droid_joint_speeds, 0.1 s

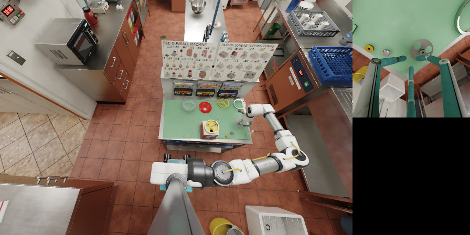R joints 80 81 -97 83 -100 73 -103, 453 -590 994, 2 -17 -98, 32 -93 17, 31, tips 0 -22 200, 19 11 199, -19 11 200. Torso joints 526. Base. Camera 33 -10 2027, 40 3 -92, 6 -100 -1

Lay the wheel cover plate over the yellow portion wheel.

[-0.11, -0.39, -0.19, -0.56, -0.07, -0.22, 0.57, 0.82, 0.000, 0.000, 0.000, 0.000, 0.000, 0.000, 0.000, 0.000, 0.000, -0.009, 0.000, 0.000, 0.00]
